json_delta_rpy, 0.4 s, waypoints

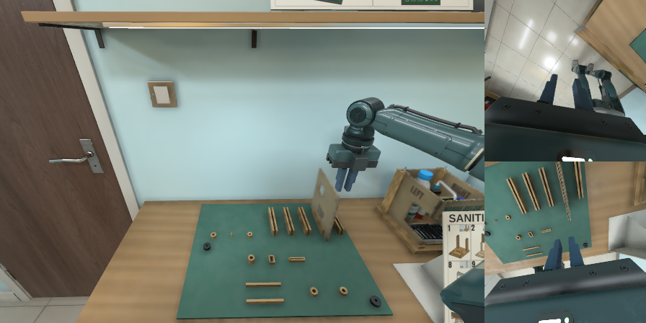R 428 -485 270, 0 0 -100, -39 -92 0, 15. L 308 350 376, 0 0 -100, 0 -100 0, 31. Base. Head -24 30. Camera 112 -37 621, 79 -35 -50, -41 -91 0

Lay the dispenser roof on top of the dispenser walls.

{"right": {"position": {"x": 21.5, "y": -13.8, "z": -6.9}, "rotation": {"roll": -0.2, "pitch": -0.2, "yaw": -0.9}, "grip": 0.21}, "left": {"position": {"x": -0.1, "y": 0.0, "z": -0.3}, "rotation": {"roll": -0.3, "pitch": 0.0, "yaw": -0.1}}, "base": {"forward": 0.1, "left": 0.2, "turn_left": 0.0}, "head": {"pan": 0.1, "tilt": 0.2}}
